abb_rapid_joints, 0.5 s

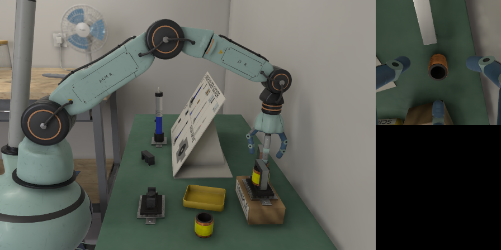R joints 25 39 65 5 66 53, 549 -253 67, 0 1 -100, 19 -98 -1, 82, tips 0 -49 146, 43 24 147, -43 25 147. Torso joints 149. Base. Camera -166 -859 501, 52 78 -35, 83 -55 3
MoveAbsJ [24.6,39.3,65.0,5.5,65.8,52.7], vmax, fine, tool0;
g_MoveTo 82.4;
Set_thumb [0.0,-49.2,146.2];
Set_index [42.6,24.5,146.7];
Set_middle [-42.7,24.6,146.7];
Set_torso [149.0];
Set_base [0.0,0.0,0.0];

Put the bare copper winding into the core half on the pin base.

MoveAbsJ [24.5,39.5,65.5,5.5,65.0,53.4], vmax, fine, tool0;
g_MoveTo 45.7;
Set_thumb [0.0,-32.0,146.4];
Set_index [27.7,16.1,146.9];
Set_middle [-28.3,16.3,146.8];
Set_base [-0.1,-0.1,0.0];
